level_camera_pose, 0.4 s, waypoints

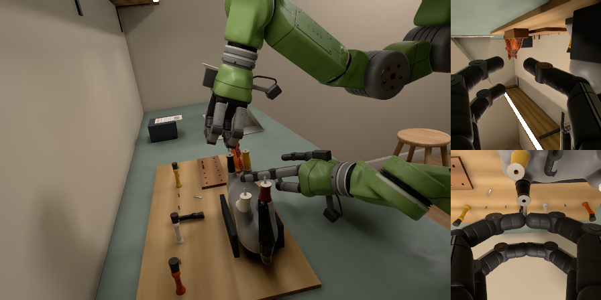R -37 184 475, -36 93 -6, 17 0 -99, 0, tips 19 -7 130, 18 8 130, -18 5 129, -18 -6 129. L 85 279 526, -60 21 77, -80 -6 -60, 21, tips 18 4 145, 18 -33 147, -18 -33 146, -18 109 122. Base. Camera 359, -5 38 92, 99 12 0
R491546369464593494517500401000t500500500i500500500m500500500r500500500 L521570381440521577420494440021t500500500i500500500m500500500r500500500 B500500500

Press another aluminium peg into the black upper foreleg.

R491547369464593494517500401000t499509495i499487492m500487492r500511493 L522573381442522579420502440022r500498502
